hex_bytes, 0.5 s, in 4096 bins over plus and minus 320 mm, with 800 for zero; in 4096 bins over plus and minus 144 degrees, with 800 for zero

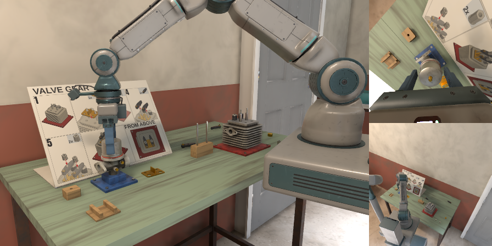R -202 226 748, 1 100 -1, -17 1 98, 68. Base. Camera 336, 0 21 98, 100 0 0

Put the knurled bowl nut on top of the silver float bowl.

7368705E58008008005AB800800800
